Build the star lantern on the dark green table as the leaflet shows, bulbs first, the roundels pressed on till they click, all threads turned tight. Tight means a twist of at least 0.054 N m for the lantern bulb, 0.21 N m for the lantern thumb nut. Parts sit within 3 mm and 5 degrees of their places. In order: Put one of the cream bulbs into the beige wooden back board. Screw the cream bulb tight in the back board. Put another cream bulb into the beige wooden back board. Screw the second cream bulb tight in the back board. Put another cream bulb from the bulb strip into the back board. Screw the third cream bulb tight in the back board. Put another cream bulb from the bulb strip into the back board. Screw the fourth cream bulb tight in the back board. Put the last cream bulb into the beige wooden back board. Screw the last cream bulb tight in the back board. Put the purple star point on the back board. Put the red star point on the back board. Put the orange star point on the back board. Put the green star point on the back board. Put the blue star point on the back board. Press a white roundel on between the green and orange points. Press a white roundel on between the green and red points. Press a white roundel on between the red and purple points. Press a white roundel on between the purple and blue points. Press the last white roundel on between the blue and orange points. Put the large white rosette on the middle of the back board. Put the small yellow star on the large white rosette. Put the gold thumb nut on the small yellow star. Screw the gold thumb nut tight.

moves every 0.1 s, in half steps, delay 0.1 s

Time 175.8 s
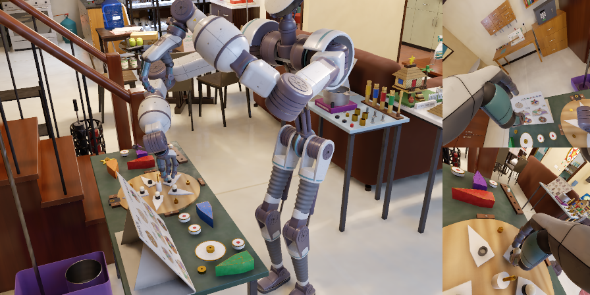C525 R433740688500600500539500592015t521540653i530575655m505576655e426646763 L445609613500600500578500562050t522477653i530407655m506407654e549611573

R499500502500552500500t500504500i500501500
R499500502498572499500t501502499i500498499m500499499
R500502504499592497500t501508498i500493498m501496499e507508552
R502502505499604497500t502513495i499487496m501494498
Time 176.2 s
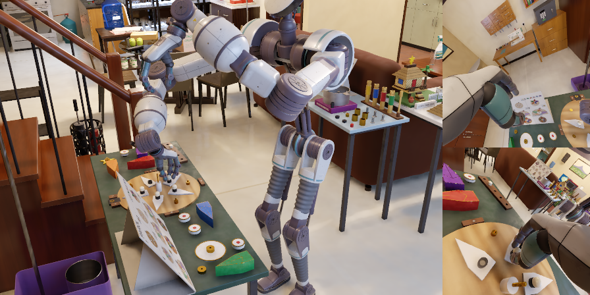C525 R433740689499600500574500567013t521542653i530575655m505577654e428648770 L445609613500600500578500562050t522477653i530407655m506407654e550611573

R500500504498610499500t502515495
R502500505496612499500t502515495m500494498e518500602
R502500505496612499500
R501500503496612499500e525486611
